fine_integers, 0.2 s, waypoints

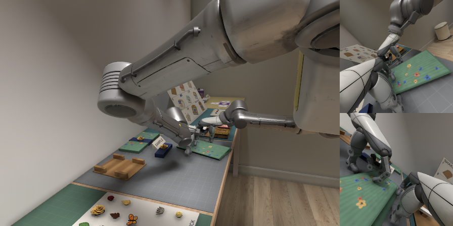R 534 -349 10, 30 4 -95, 94 15 31, 15, tips 16 29 122, 18 73 124, 7 47 80, -11 44 71. L 522 -237 13, 3 -20 -98, -13 97 -20, 28, tips 15 -20 122, 16 -81 123, 7 -47 80, -11 -43 71. Camera 97 542 426, 55 -79 -27, -83 -56 -4
53437,-34862,1016,18961,22152,3439,1465,1610,2899,12250,1787,7286,12370,700,4683,8017,-1089,4362,7147,52156,-23724,1285,-2116,31011,-3102,2783,1465,-2006,12248,1649,-8141,12315,675,-4677,8049,-1074,-4347,7148

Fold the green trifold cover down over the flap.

53476,-34860,950,18957,22150,3450,1500,1603,2912,12272,1784,7302,12376,700,4685,8029,-1089,4362,7158,52011,-23775,1067,-1182,31208,-2843,2708,1451,-2020,12246,1638,-8062,12389,670,-4729,8036,-1074,-4352,7178
